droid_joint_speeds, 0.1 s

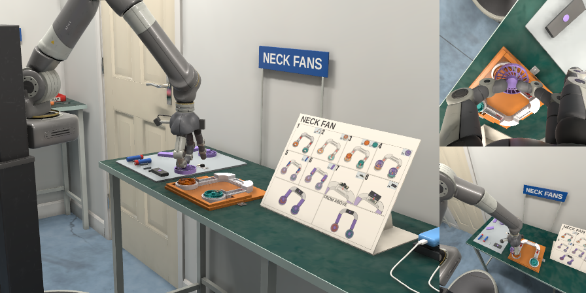R joints 61 29 1 113 -12 44 -97, 307 -426 880, 0 1 -100, 90 44 0, 16, tips 0 -22 159, 30 113 167, 0 17 161, -30 111 168. Torso joints 739. Camera -985 -1645 1378, 75 62 -24, 64 -77 1

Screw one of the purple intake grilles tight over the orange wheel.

[0.11, 0.08, -0.01, -0.08, 0.01, 0.00, -0.13, 0.99, 0.000, 0.011, -0.009, 0.000, 0.000, 0.000, 0.000, -0.010, 0.000, 0.000, -0.016, 0.002, 0.000]
